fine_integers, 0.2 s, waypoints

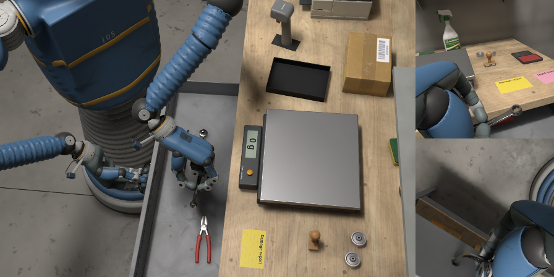R 484 -174 52, 70 69 -17, -12 -12 -98, 0, tips 27 66 197, 37 86 201, 7 84 199, -22 91 194. L 717 -75 225, 38 -25 -89, -70 -71 -9, 0, tips 30 -61 175, 33 -91 179, 11 -71 104, -18 -68 93. Camera 1395 -444 1809, -44 28 -86, 62 79 -6
48397,-17386,5241,-16459,6806,-5755,0,2697,6556,19692,3665,8554,20052,711,8373,19871,-2204,9057,19366,71653,-7527,22549,27397,-11535,7010,0,3026,-6075,17536,3334,-9082,17859,1097,-7101,10426,-1835,-6758,9269

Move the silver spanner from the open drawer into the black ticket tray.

48344,-17464,5295,-16483,6794,-5745,0,3122,8815,18813,3609,6682,19370,716,7936,19612,-2207,8754,19288,70823,-2090,26277,28023,-11045,7025,0,3076,-6327,17438,3381,-8804,17714,1094,-7120,10489,-1835,-6776,9331
